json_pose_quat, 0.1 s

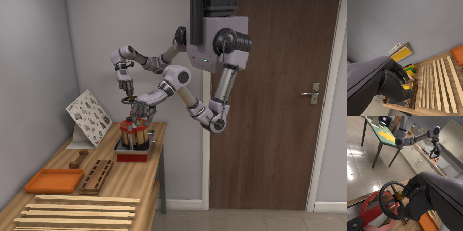R 375 -292 353, 2 4 -100, -1 100 4, 31, tips 15 24 124, 23 69 124, 5 70 125, -11 40 66, -27 38 59. L 509 288 410, 29 6 -95, -96 0 -29, 22, tips 15 -28 124, 22 -66 126, 5 -65 125, -11 -40 66, -27 -37 60. Base. Camera 834 1235 815, -40 -84 -36, -90 44 -3
{"right": {"position": [0.375, -0.292, 0.353], "rotation": [0.010, -0.003, 1.000, 0.018], "gripper": 0.031, "thumb": [0.015, 0.024, 0.124], "index": [0.023, 0.069, 0.124], "middle": [0.005, 0.070, 0.125], "ring": [-0.011, 0.040, 0.066], "little": [-0.027, 0.038, 0.059]}, "left": {"position": [0.509, 0.288, 0.410], "rotation": [0.128, -0.701, 0.697, -0.083], "gripper": 0.022, "thumb": [0.015, -0.028, 0.124], "index": [0.022, -0.066, 0.126], "middle": [0.005, -0.065, 0.125], "ring": [-0.011, -0.040, 0.066], "little": [-0.027, -0.037, 0.060]}, "base": [0.000, 0.000, 0.000]}

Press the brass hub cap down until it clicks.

{"right": {"position": [0.375, -0.293, 0.353], "rotation": [0.011, 0.000, 1.000, 0.012], "gripper": 0.032, "index": [0.023, 0.071, 0.126], "middle": [0.005, 0.071, 0.125], "little": [-0.027, 0.038, 0.060]}, "left": {"position": [0.508, 0.288, 0.410], "rotation": [0.128, -0.701, 0.697, -0.082]}}
